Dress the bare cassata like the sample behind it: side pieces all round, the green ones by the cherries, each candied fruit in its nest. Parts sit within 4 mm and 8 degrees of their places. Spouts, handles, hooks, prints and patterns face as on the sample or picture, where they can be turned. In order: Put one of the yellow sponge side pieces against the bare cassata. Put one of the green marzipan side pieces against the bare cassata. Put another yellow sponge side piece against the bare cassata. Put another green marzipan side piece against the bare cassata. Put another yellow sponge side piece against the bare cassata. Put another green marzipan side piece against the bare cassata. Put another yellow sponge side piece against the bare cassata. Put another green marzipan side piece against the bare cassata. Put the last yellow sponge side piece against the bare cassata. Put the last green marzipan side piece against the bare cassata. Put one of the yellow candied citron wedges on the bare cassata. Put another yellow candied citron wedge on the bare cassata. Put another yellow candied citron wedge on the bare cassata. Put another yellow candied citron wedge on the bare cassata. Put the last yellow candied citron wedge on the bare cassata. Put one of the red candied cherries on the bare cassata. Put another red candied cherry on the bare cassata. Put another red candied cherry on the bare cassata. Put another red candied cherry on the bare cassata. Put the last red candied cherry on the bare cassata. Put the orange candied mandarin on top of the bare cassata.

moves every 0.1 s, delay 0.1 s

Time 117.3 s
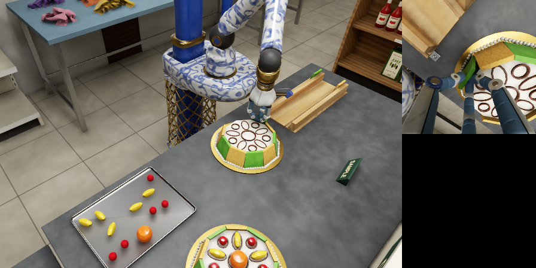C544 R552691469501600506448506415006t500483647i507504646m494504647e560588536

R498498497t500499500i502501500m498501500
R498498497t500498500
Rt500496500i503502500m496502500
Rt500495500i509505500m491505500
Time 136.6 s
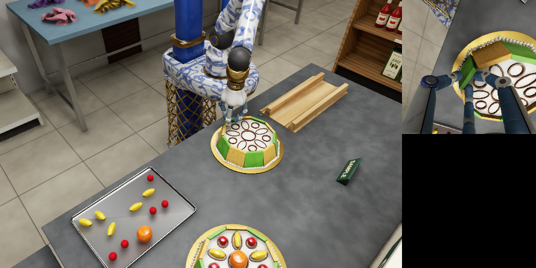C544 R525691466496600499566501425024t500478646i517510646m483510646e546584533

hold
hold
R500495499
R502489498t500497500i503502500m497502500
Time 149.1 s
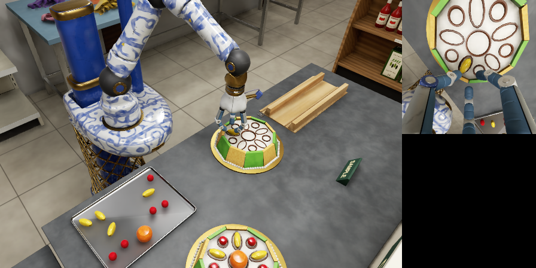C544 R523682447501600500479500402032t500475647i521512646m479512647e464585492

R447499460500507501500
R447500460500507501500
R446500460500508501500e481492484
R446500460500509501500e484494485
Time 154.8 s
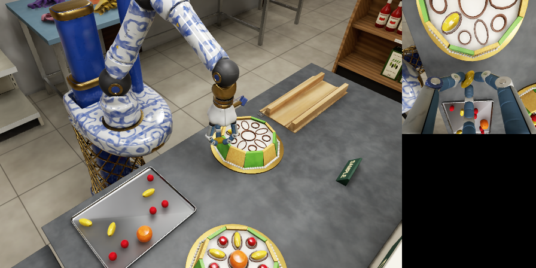C544 R517680430499600499518499402020t500483647i515509646m484509646e463583480

R555498533500489499500e528519513
R555500534500490499500e529522510
R551506530501491499500e529524507
R544512526501493499500
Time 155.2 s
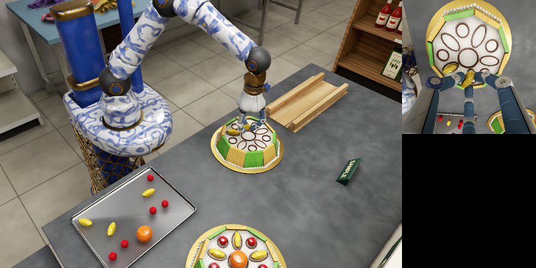C544 R541679445499600499534500406020t500483647i515509646m484509646e475591486

R530516517500496499500
R516515508
R505509501
R501503500501500499500
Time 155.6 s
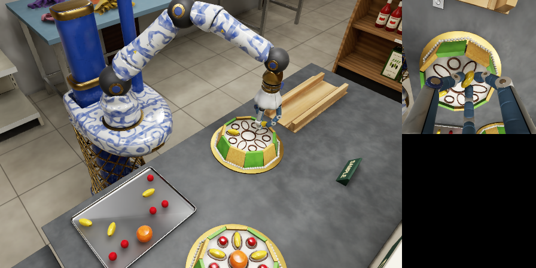C544 R554685453499600499541500409020t500483647i515509646m484509646e484600488

R500500500
hold
R500501499
R499506499
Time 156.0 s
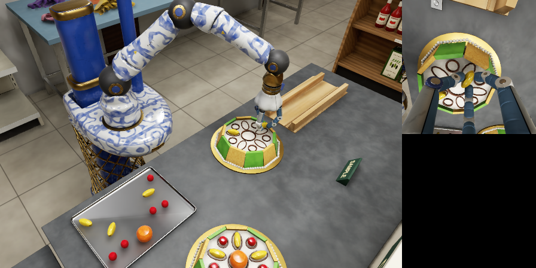C544 R555686453500600500541500409020t500483647i515509646m484509646e484600487

R499512500
R500512500
R500509500t500505498i498496499m504496498
Rt500502499i499499499m501499499
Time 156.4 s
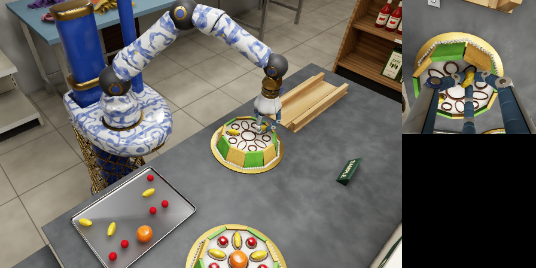C544 R555690453500600500541500409020t500483647i515509646m484509646e485601487

R500501500t500499500i500501500m499500500
Rt500499500i501501500m499500500
Rt500498500i502501500m498501500
Rt500498500i503501500m498501500
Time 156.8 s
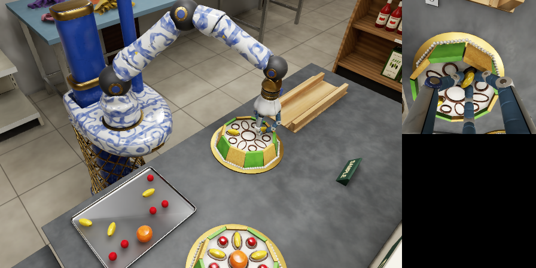C544 R555691453500600500541500409023t500481647i516510646m483510646e485602487

Rt500497500i503501500m497502500
Rt500497500i501500500m498501500
Rt500498499i501500500
hold
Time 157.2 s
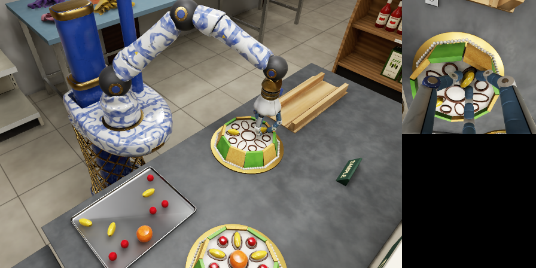C544 R555691453500600500541500409029t500478647i519511646m480511646e485602487

hold
hold
R499493500
R498485498t500499500i502501500m499501500
R489475493500499500500
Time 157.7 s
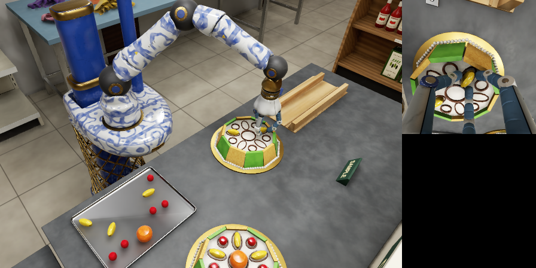C544 R555690453500600500541500409030t500477646i519511646m480512646e485601487

R477471486
R461480476500498500500
R449492469
R444498466500498501500e470477490
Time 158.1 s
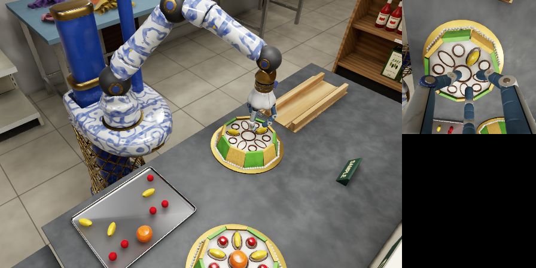C544 R545680447501600500542500409033t500476646i521512646m479512646e477593485

R444500465500497501500e472481489
R444501465500497501500e472483487
R443500465500498501500e472484486
R443500465500497501500e473486486
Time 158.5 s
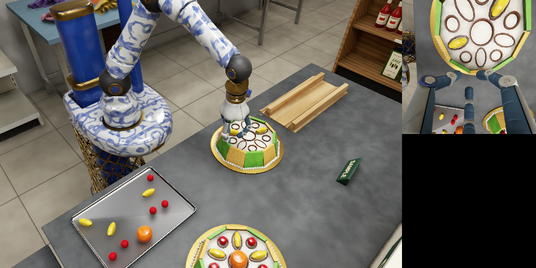C544 R521680432501600500546500411033t500476646i521512646m479512646e464584480

R444500465500497501500e475489486
R444500465500497501500e477492486
R444500465500497501500e479493487
R444500465500497501500e482495487
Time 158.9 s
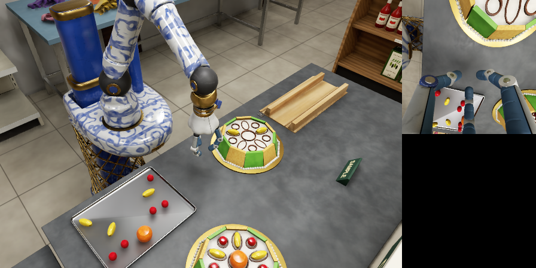C544 R497680417501600500550500413033t500476646i521512646m479512646e452578473

R445501465e487497488
R445507466499498501500e495500486
R448515467499497500500e504504483
R456527472e515509477
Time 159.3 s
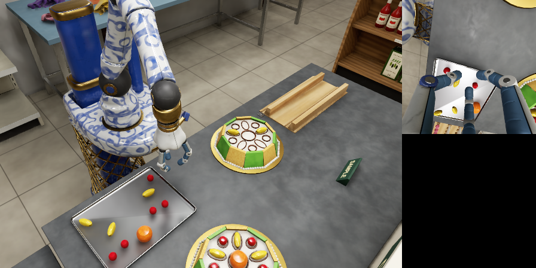C544 R473681402501600500553500415033t500476646i521512646m479512646e446577467

R467536478500499501500e520512473
R480532487500499501500e516511477
R489522493
R495511498
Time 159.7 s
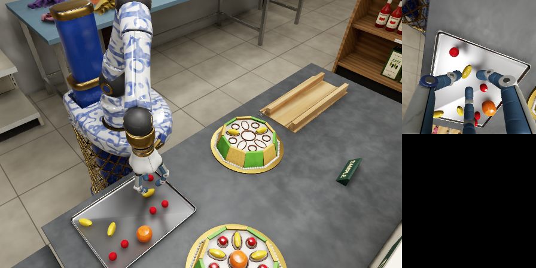C544 R458694393500600501555501416033t500476646i521512646m479512646e453581457

hold
R500500500499500500500
hold
hold
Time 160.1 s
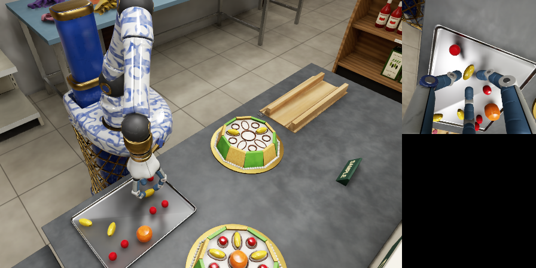C544 R456697392500600500555500417033t500476646i521512646m479512646e454582455

R501503500
R502508500
R502512500
R501512500t500502500i499499500m502499500
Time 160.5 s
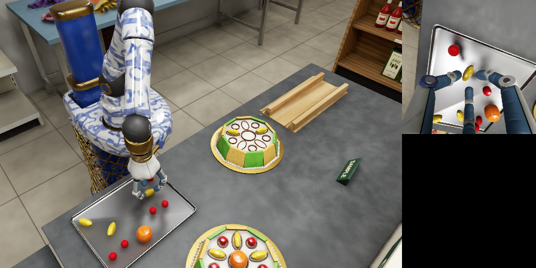C544 R457699392500600500555500417033t500476646i521512646m479512646e455583454

R500510501500499500500t500505500i497498500m504497500
R500507501
Rt500505500i497498500m504497500
R500501499t500505500i497498500m504498500
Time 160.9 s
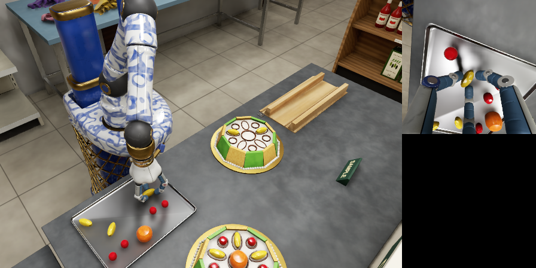C544 R457703392500600500556500417026t500480646i519511646m482510647e457585452

Rt500499500i497498500m501500500
R500500500t500501499i499500500m502499499
Rt500505498i496498498m506496497
Rt500507497i495497497m507495496
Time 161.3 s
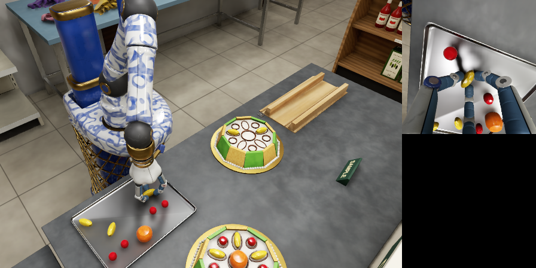C544 R457704392500600500556500417023t500481647i517510646m484510647e457585452

R500499500
R501494500t500506498
R502486501m505495498
R504472503i496496498
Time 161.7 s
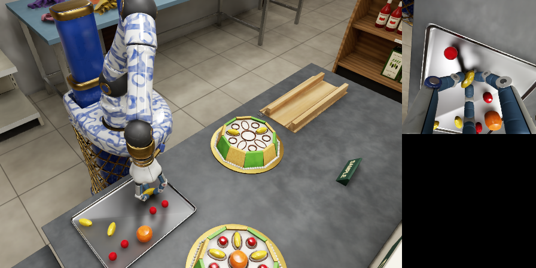C544 R457702392500600500556500417020t500482646i516510646m485509646e456584452

R509461505500498500500
R521458511500496500500
R533463518500494501500
R544476525500492501500
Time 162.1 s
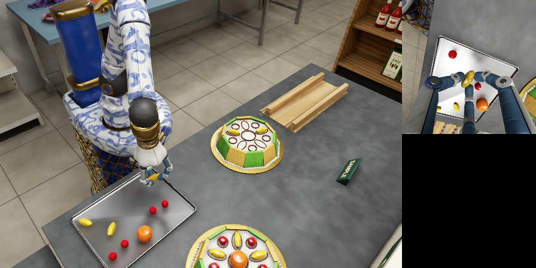C544 R464686396500600499559499419020t500482647i516509646m485509646e449579461

R550489528501491500500e505499515
R553497529501490500500
R554498529500490500500
R553498529500490500500
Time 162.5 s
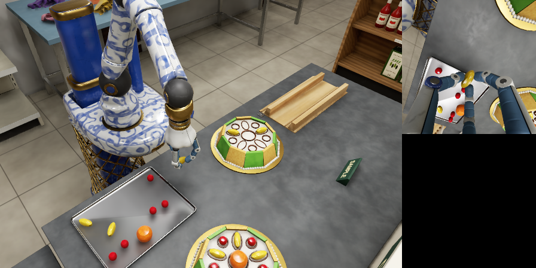C544 R486681408499600500570500428020t500482647i516509646m485509646e449578469

R553498529501490499500
R553498529501490499500
R553498529500490499500e523510511
R552498529500491499500
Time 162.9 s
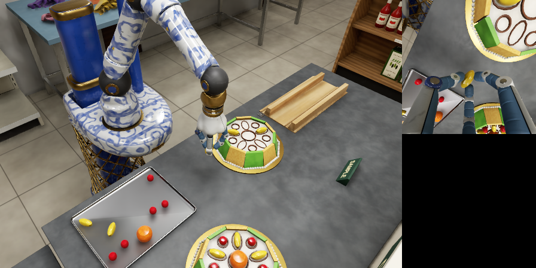C544 R509680420499600500579501439020t500482647i516509646m485509646e457580472

R552499529500492499500
R547505526501493499500i497496498m504494497
R540512522501495499500
R526515514
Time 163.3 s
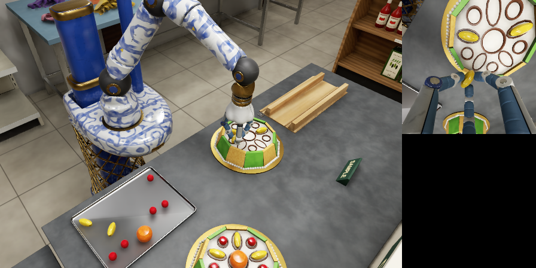C544 R530681433499600500586501449020t500482647i516509645m485509646e468586477

R513514506500499499500
R504508502
R501503500
hold
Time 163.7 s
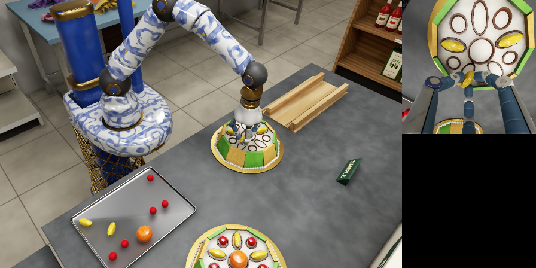C544 R535686436500600500587500450020t500482647i516509645m485508646e474590477

hold
R499506500500498500500
R499511501500496500500
R500511500
R500509500t500505498i498498499m503496498
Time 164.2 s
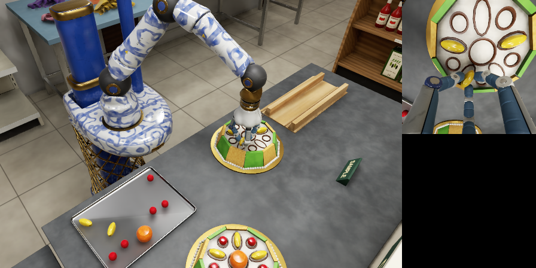C544 R535689436500600500588500453020t500482647i516509645m485508646e475591477

Rt500502500i499499500m501499500
Rt500499500i501500500m499500500
R499500500t500499500i501500500m499501500
Rt500498500i502501500m498501500
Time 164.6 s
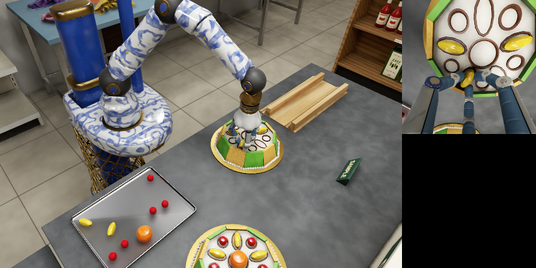C544 R536691436500600500588500453022t500481647i517509646m484509647e475591477

Rt500498500i502501500m498501500
Rt500498499i502501500m497501500
Ri501500500
Rt500499500i499500500
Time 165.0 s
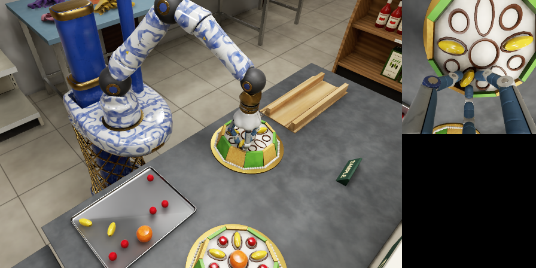C544 R535691436500600500588500453027t500478647i519511646m482510646e475591477

Rt500499500i500500501m499501500
hold
Ri501501500
Ri501501500
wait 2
R500493500
R498485499t500499500i502501500m498501500
R490476493500499500500e488491501
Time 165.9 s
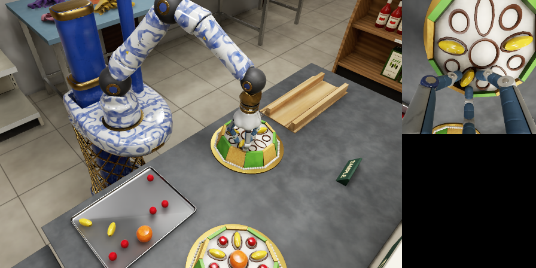C544 R535690436500600500588500453030t500477647i520511646m480511646e475591477

R480471485500498500500t500499500
R466479475500497500500
R454491466500497500500
R449498462500496501500
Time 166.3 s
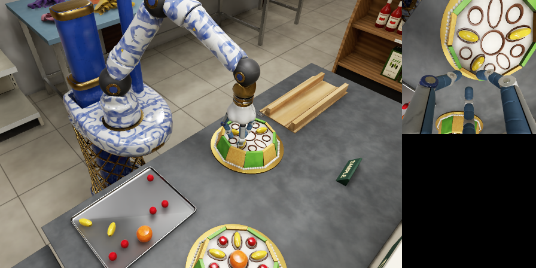C544 R527680429500600500590500456033t500476647i521512646m479512646e467586475

R449500462500495501500
R449500463500495501500
R448500462500495500500e485494488
R448500462500495500500
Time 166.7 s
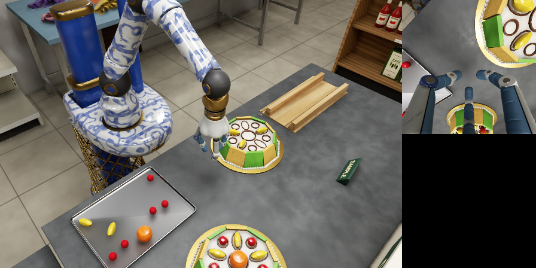C544 R505680413500600500592500462033t500476647i521512646m479512646e457581469

R449500462500495501500
R449500462500495501500
R449500462499494501500
R449500462499494501500
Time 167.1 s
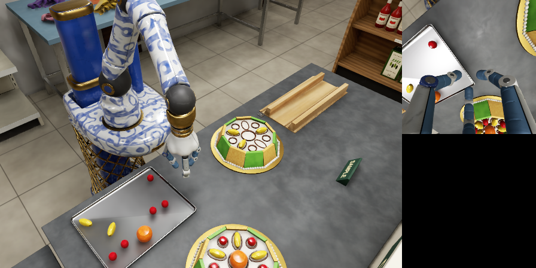C544 R482680396501600501595500469033t500476647i521512646m479512646e452580462

R449500462500495500500
R449500462500495500500
R449500462499495500500e498509474
R450507463499495501500
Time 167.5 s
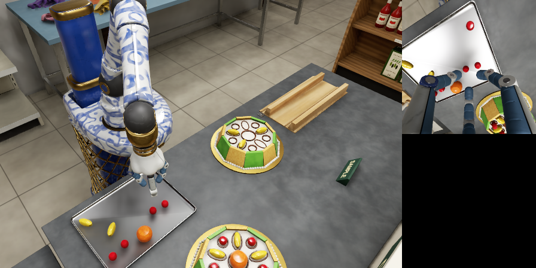C544 R460680380501600501597500477033t500476647i521512646m479512646e449581452

R453516465499496501500
R460528470499496500500
R470535477499497500500
R482531486499498500500
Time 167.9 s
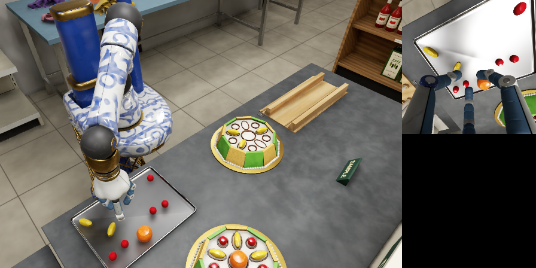C544 R440687365500600501599500484033t500476647i521512646m479512646e448588438

R491521493
R497511498
hold
hold
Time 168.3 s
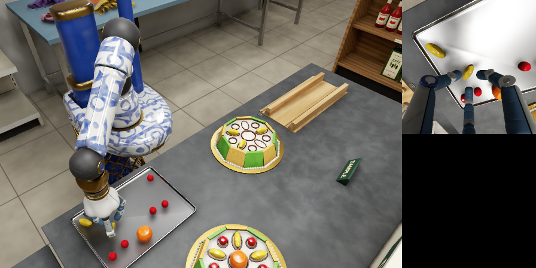C544 R434697361500600500599500485033t500476647i521512646m479512646e448593430

hold
hold
hold
R500504500500499500500
R500508501
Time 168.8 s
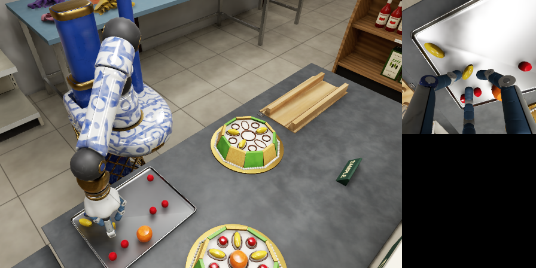C544 R434697361500600500599500485033t500476647i521512646m479512646e448593430

R500512501500499500500
R500513500500498501500t500503500i498499500m502499500
R500511500t500505500i496498500m504498500
R500508500t500505500
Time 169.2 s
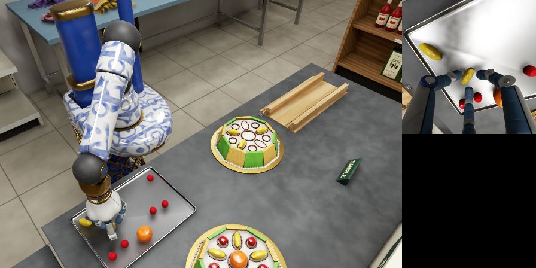C544 R434701361500600500599500488032t500476647i521512646m479512646e448594428

Rt500505500i496498500m504498500
Rt500505500i496498500m504498500
Rt500501500i496497500m504498500
Rt500503498i497498498m503498498
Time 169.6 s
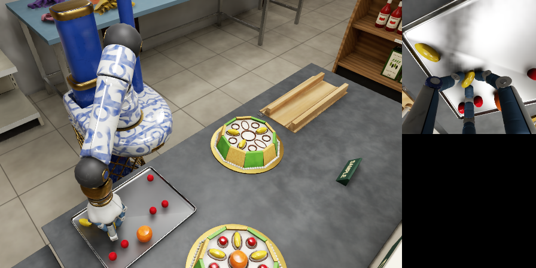C544 R434704361499600500599501488023t500482647i517510647m483510647e449595428

Rt500506497i493496496m507496496
Ri494496496m506496496
R500499501m505496497
R500492501m504496498e502498504
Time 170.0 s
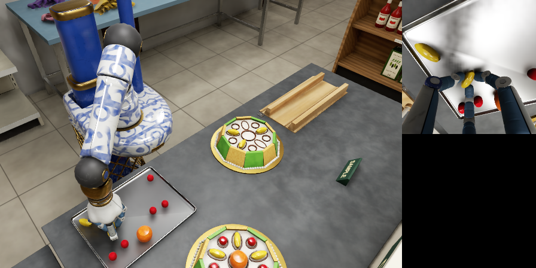C544 R434704361499600500599501488020t500482647i516510646m485510646e449595428

R502482502i496496498e502494509
R506467505e499486518
R511455511500499500500e497480527
R524458523
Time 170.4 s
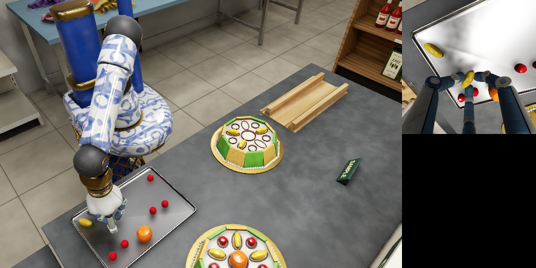C544 R436693363500600500599500488020t500482647i516509646m484509646e449592432

R537469534501498500500
R544482542501497500500
R547493545501497500500
R549498546501497500500
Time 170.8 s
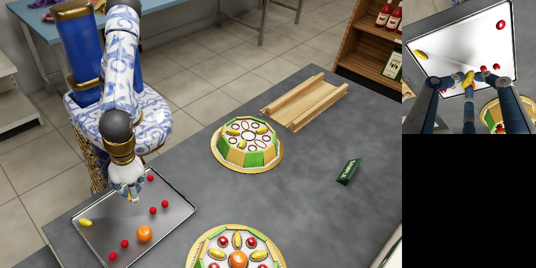C544 R452682378500600499600500491020t500482647i516509646m484509646e447582449

R549499546501497500500
R549499547501496500500
R548499546500496500500
R549499546500497499500e501497520
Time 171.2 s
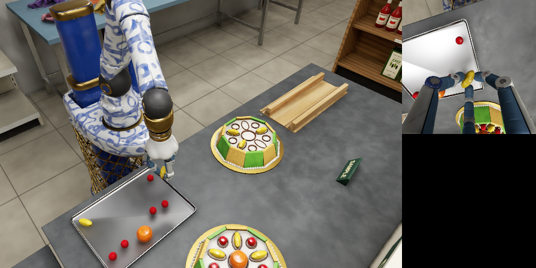C544 R473681398499600500600501496020t500482647i516509646m484509646e445578461

R549498546501497499500
R549498546501496500500
R548498545501496500500
R548499545501497499500
